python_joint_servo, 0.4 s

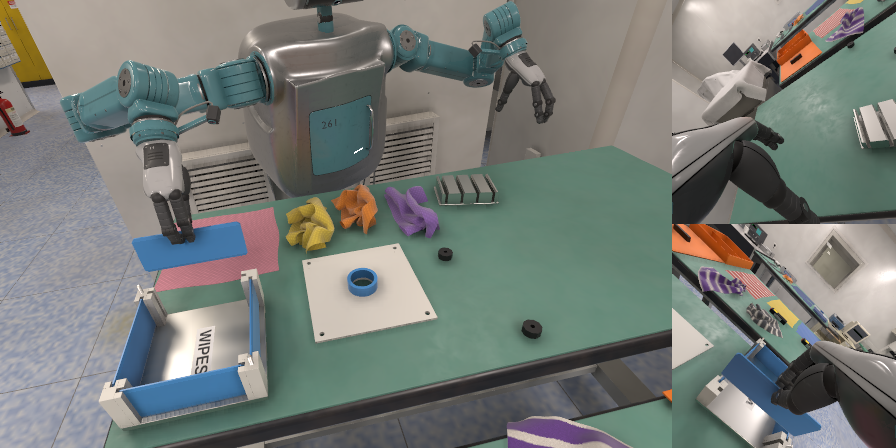R joints 117 100 -86 123 -111 78 -134, 449 -490 183, 6 -2 -100, 92 -39 7, 0, tips 15 41 124, 20 55 125, 5 55 125. L joints 39 65 1 135 65 -99 40, 452 342 159, 0 0 -100, -100 0 0, 96, tips 15 12 123, 21 -106 124, 4 -106 125. Torso joints 195. Base. Camera 975 -535 503, -70 42 -57, 56 83 -8
right.servo_j([2.047, 1.739, -1.494, 2.147, -1.944, 1.355, -2.334])
right.gripper.move(0.000)
right.move_thumb(0.015, 0.041, 0.124)
right.move_index(0.020, 0.055, 0.125)
right.move_middle(0.005, 0.055, 0.125)
left.servo_j([0.684, 1.140, 0.015, 2.349, 1.133, -1.730, 0.697])
left.gripper.move(0.096)
left.move_thumb(0.015, 0.012, 0.123)
left.move_index(0.021, -0.106, 0.124)
left.move_middle(0.004, -0.106, 0.125)
torso.move(0.195)
base.move(0.000, 0.000, 0.000)

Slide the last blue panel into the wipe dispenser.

right.servo_j([2.032, 1.777, -1.581, 2.152, -2.020, 1.279, -2.299])
right.move_thumb(0.019, 0.073, 0.107)
right.move_index(0.020, 0.032, 0.115)
right.move_middle(0.005, 0.044, 0.119)
left.servo_j([0.679, 1.140, 0.015, 2.349, 1.130, -1.727, 0.696])
torso.move(0.196)
